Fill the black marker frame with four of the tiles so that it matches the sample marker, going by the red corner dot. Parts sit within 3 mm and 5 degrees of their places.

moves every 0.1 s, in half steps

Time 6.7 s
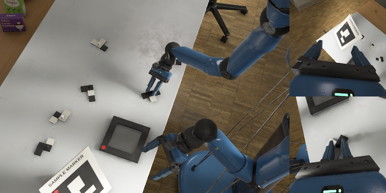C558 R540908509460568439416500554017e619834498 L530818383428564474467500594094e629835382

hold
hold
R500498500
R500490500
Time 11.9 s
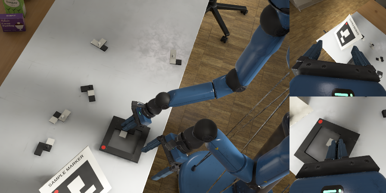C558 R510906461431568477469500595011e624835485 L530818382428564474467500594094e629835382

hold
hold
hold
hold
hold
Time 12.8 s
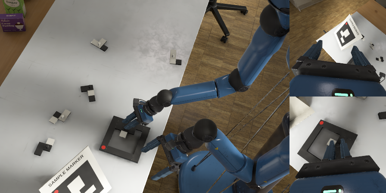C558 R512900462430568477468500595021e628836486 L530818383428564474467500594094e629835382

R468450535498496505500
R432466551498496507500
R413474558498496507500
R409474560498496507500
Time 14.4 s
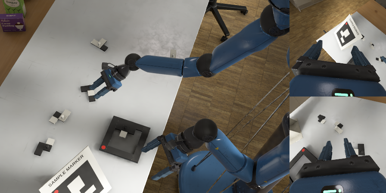C558 R475883491427560467459500591040e592826495 L530818383428564474467500594094e629835382

B501497503
B504487512
R501500502 B507473525
L496500508500500500500 B511460536
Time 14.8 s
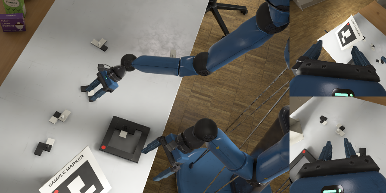C558 R470883487429560463454499589040e588826498 L531819382429564471462500592094e629835387

B515451544
B517446550
B517444552
B516446550
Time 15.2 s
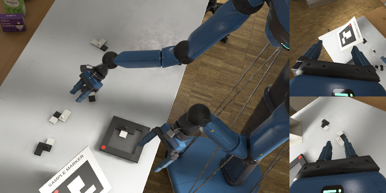C558 R453884484436560453441501581040e570826509 L529818389435564460448500585094e627835405

B515453545
B512463536
B507475525
B503488512
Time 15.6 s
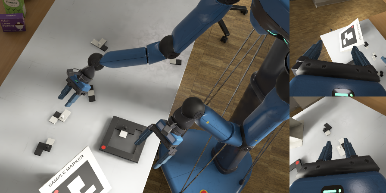C558 R443884478441560447433501575040e555826515 L528819391439565454440500580094e623835419

hold
hold
hold
hold
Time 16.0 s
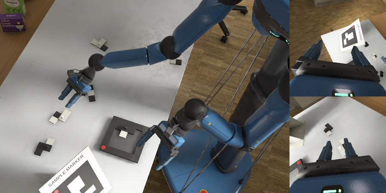C558 R444883476441560447433500574040e555826516 L530818389439564454440500580094e623835419

hold
hold
R500508502e500508500 L500508502e500508500
R502522498e500524500 L502522498e500524500
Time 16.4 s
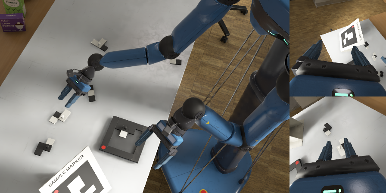C558 R443884477441560447433500575040e555826516 L528819390439564454440500580094e623836419

R502536498e500536500 L504538498e500538500
R500546498e498542500 L502546498e504542500
R500548500e498540500 L498548500e504542500
R500542500e500540500 L498542502e500540500
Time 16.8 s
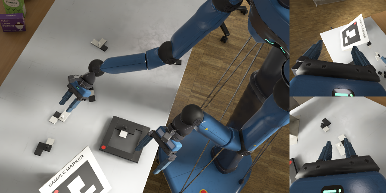C558 R444895477441560447433500574040e554835516 L529830390439565454440500580094e624844419

R500526502e504540500 L500526502e492536500
hold
R502500500
hold
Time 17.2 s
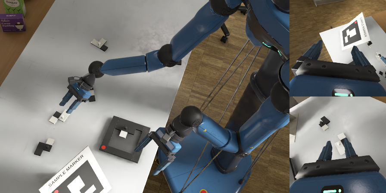C558 R444897477441560447433500575040e555840516 L529832390439564454440500580094e623849419

hold
L500502500
R498502500
R496508496
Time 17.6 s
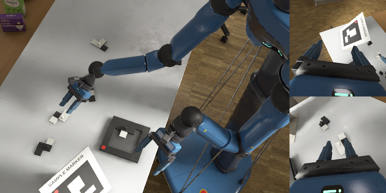C558 R443898477441560447433500575040e555840516 L529832390439564454440500580094e623849419

R494518492500500500496
R489530487
R483534483500500500492
R485532485
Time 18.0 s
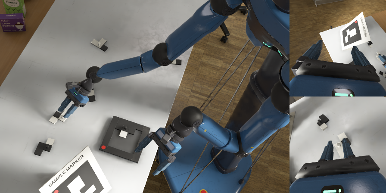C558 R440904474441560446433500574032e549836514 L529832390439564454440500580094e623849419

R489526491500502500496
R494520492
R494512494
hold
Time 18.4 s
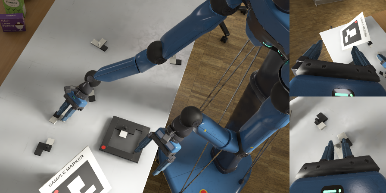C558 R439908472440560447434500575028e542832512 L529832390439564454440500580094e623849419

hold
hold
R500498500500500500472
hold
hold
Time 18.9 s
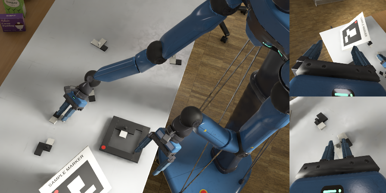C558 R439908472440560447434500575020e542831512 L529832390439564454440500580094e623849419

R502500500
hold
hold
R500498500
R500490500
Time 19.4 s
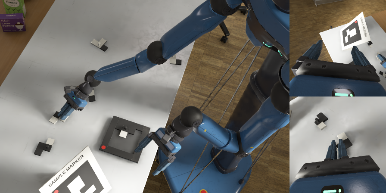C558 R439908472440560447434500575011e542832512 L529832390439564454440500580094e623849419

R500476500
R500462500
R500454500
R502462500
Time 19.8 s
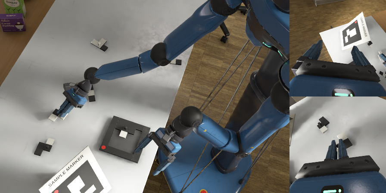C558 R439901472440560447434500575011e547835513 L529832390439564454440500580094e623849419

R502476500
R500488500
hold
hold
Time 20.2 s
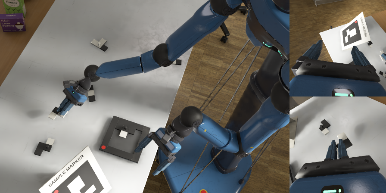C558 R439897472440560447434500575011e549836513 L529832390439564454440500580094e623849419

hold
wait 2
R500498498
hold
hold
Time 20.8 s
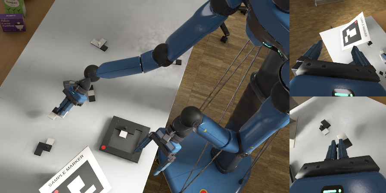C558 R439897472440560447434500575011e549836513 L529832390439564454440500580094e623849419

R508498498
R516494495500498500500
R528492490500496500500
R537488484500496502500
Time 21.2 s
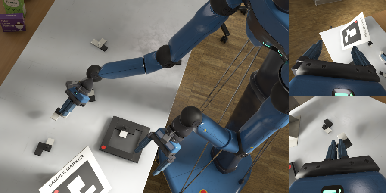C558 R443896470441560446433500574011e553838513 L529833390439564454440500580094e623849419

R553488479500494502500
R567486474498494500500
R581490471498494500500
R590494469500494500500
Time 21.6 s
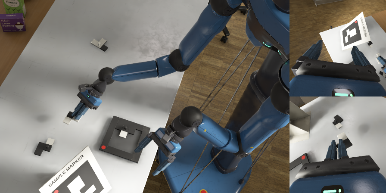C558 R459894465443560444430500571011e567845514 L529833390439564454440500580094e623849419

R596498469500494500500
R598500468500494500500
R598502470500492500500
R598500470498492500500
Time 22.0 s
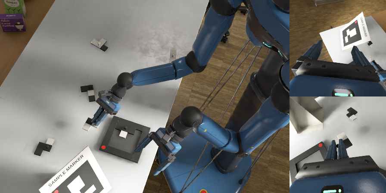C558 R481894458446560441426500568011e586849516 L529832390439564454440500580094e623849419

R598500470498492498500
R599500472500492500500
R599500474500492500500
R599500474500492500500
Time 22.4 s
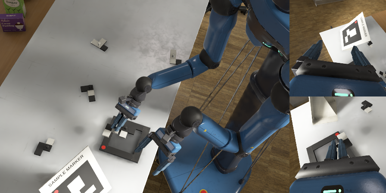C558 R503894452449560439423500563011e602850522 L529832390439564454440500580094e623849419

R599500476500490498500
R595504479498490496500
R575514484498496498500
R551522489500500502500
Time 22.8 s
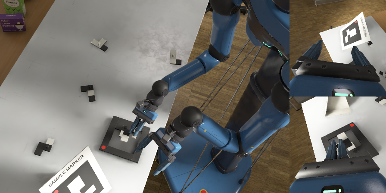C558 R521896448453561436420501560011e612848531 L529832390439564454440500580094e623849419

R528528496500502502500
R510532501
R502526502500502500500
R500516500
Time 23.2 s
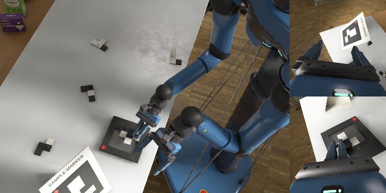C558 R523902448451560437421500561011e613847533 L529832390439564454440500580094e623849419

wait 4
R500500500
hold
hold
hold
R500500500
R498502500500502500500
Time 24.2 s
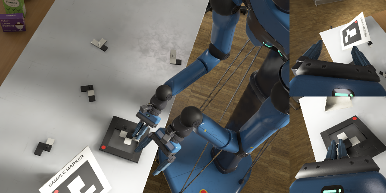C558 R523902448451560437421500561011e613847533 L529832390439564454440500580094e623849419

R498506500
R500508500
R500508502
R500508502
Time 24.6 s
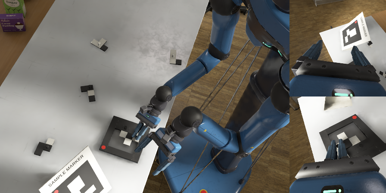C558 R523904448451560437422500562011e612847533 L529832390439564454440500580094e623849419

R500508502
R500506502
hold
hold
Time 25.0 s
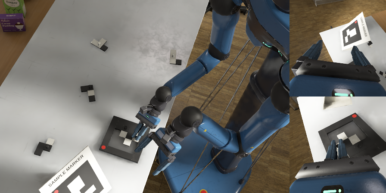C558 R523905448451560437422500562011e612847532 L529832390439564454440500580094e623849419

hold
hold
R500500502
R500502502
hold
R502502502
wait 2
R502502502502500500510
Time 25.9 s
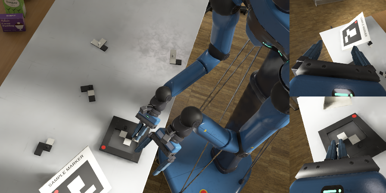C558 R523905448450560437422500562011e612847532 L529832390439564454440500580094e623849419

R502500502
hold
hold
hold
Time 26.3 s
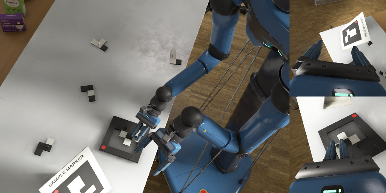C558 R523906448450561438422500562021e612847533 L529833390439564454440500580094e623849419

hold
hold
hold
R504490506
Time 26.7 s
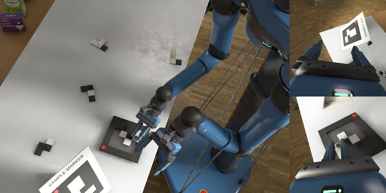C558 R523906448450561438422500562021e612847533 L529832390439564454440500580094e623849419

R509478512
R513464517502494498500
R509458522502490496519
R474470534504488496500
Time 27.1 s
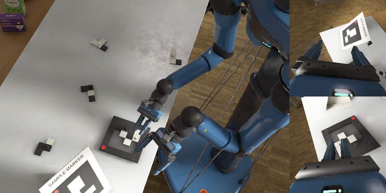C558 R525898453455562436419501558021e617846534 L529832390439564454440500580094e623849419

R436486546506486496500
R417496555506488498500
R413502561504488500500
R418502569502488500500
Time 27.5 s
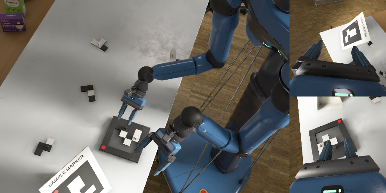C558 R507897466462565434413500550040e609849523 L529833390439564454440500580094e623849419

R424500574502488500500
R430500580502488500500
R435500582502488500500
R437498584500488500500
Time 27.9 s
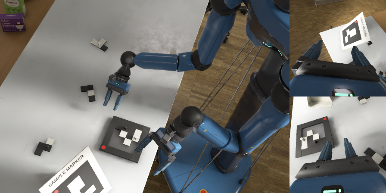C558 R492897483469565430409500541040e592850520 L529832390439564454440500580094e623849419

R439498586500488500500
R441498589502488500500
R443498589502486500500
R443496589500486500500
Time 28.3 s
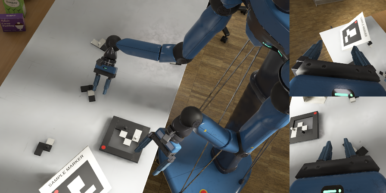C558 R480896501475564428405500533040e572846525 L529832390439564454440500580094e623849419

R445494587500488500500
R452496579502486500500
R460500566502486500500
R474506538502488500500
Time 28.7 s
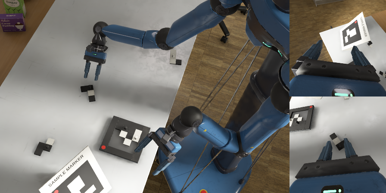C558 R470896518483564425403500522040e552837536 L529832390439564454440500580094e623849419

R491510511500490500500
R500508498
hold
R502500498502500500500
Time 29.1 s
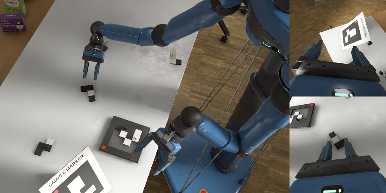C558 R468897519486564424402500518040e548834538 L529832390439564454440500580094e623849419

hold
hold
R502508498
R502516494500500500496
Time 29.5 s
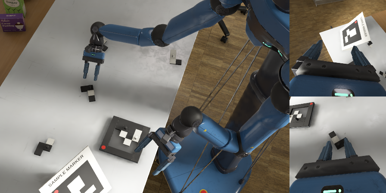C558 R469899519486564425402500518040e548834537 L529832390439564454440500580094e623849419

R501526486
R501536482500502500492
R499534482
R497526486500502500490
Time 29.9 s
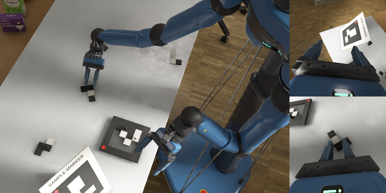C558 R468906515486564425402500519027e545832537 L529832390439564454440500580094e623849419

R497520490
R500514492
R500506496
hold
